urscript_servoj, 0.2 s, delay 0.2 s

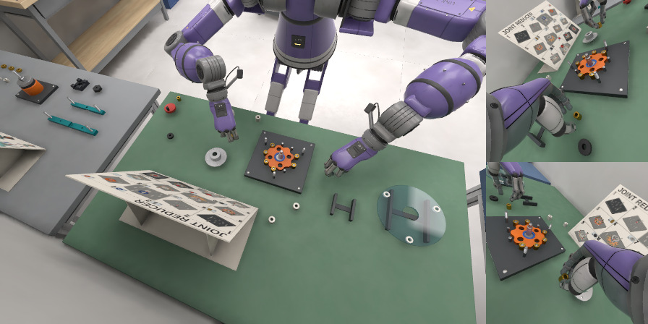R joints 75 46 -50 119 54 -77 30, 487 -105 77, -7 4 -100, 87 50 -4, 6, tips 15 36 124, 24 59 125, 6 55 125, -10 43 56. L joints 132 70 -124 109 95 -33 -12, 489 251 51, 0 0 -100, -71 70 0, 24, tips 15 -27 125, 24 -67 126, 6 -66 126, -10 -40 66. Torso joints 419. Base. Camera 876 135 696, -42 -24 -88, -36 93 -8
servoj([1.3148, 0.8007, -0.8691, 2.0795, 0.9495, -1.3441, 0.5251]) # right
rq_move(238) # right
set_thumb([0.015, 0.036, 0.124]) # right
set_index([0.024, 0.059, 0.125]) # right
set_middle([0.006, 0.055, 0.125]) # right
set_ring([-0.010, 0.043, 0.056]) # right
servoj([2.2992, 1.2257, -2.1656, 1.9084, 1.6639, -0.5711, -0.2047]) # left
rq_move(190) # left
set_thumb([0.015, -0.027, 0.125]) # left
set_index([0.024, -0.067, 0.126]) # left
set_middle([0.006, -0.066, 0.126]) # left
set_ring([-0.010, -0.040, 0.066]) # left
set_torso([0.419])
set_base([0.000, 0.000, 0.0000])

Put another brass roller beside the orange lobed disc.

servoj([1.3821, 0.5201, -0.9735, 2.0776, 0.7926, -1.5109, 0.7235]) # right
rq_move(255) # right
set_thumb([0.015, 0.051, 0.119]) # right
set_index([0.022, 0.049, 0.122]) # right
set_middle([0.006, 0.049, 0.122]) # right
servoj([2.2985, 1.2260, -2.1655, 1.9078, 1.6652, -0.5702, -0.2064]) # left
set_ring([-0.010, -0.040, 0.067]) # left
